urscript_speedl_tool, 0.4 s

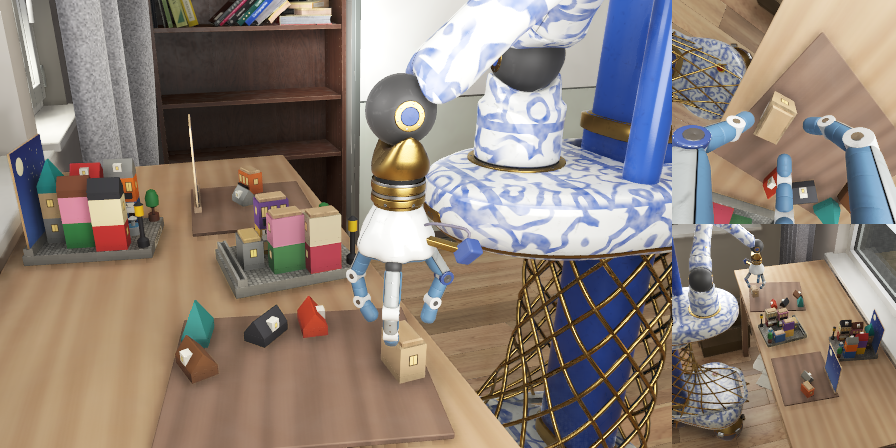R 67 366 608, 0 100 0, -94 0 -35, 57, tips 0 -45 146, 28 16 146, -28 17 146. Base. Camera 447, 0 37 93, 100 1 0

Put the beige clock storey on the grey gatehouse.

speedl(in_tool([0.002, 0.000, 0.051, 0.02, 0.01, 0.00]), a=5)
rq_move(153)
set_thumb([0.000, 0.000, 0.000])
set_index([0.000, 0.000, 0.000])
set_middle([0.000, 0.000, 0.000])
set_base([0.000, 0.000, 0.000])
